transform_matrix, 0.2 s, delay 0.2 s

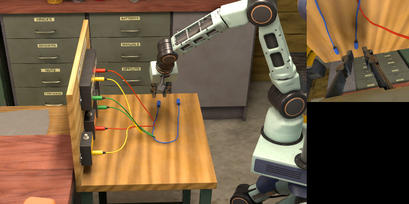R 516 -22 87, 27 -42 -87, 85 52 1, 29. Base. Camera -93 1516 1043, 33 -79 -52, -92 -38 0
matrix: -0.451 0.851 0.268 0.516 0.740 0.525 -0.421 -0.022 -0.499 0.009 -0.867 0.087; gripper: 0.029
base: 0.000 0.000 0.000

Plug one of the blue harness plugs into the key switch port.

matrix: -0.344 0.916 0.206 0.519 0.796 0.401 -0.453 -0.030 -0.498 0.008 -0.867 0.068
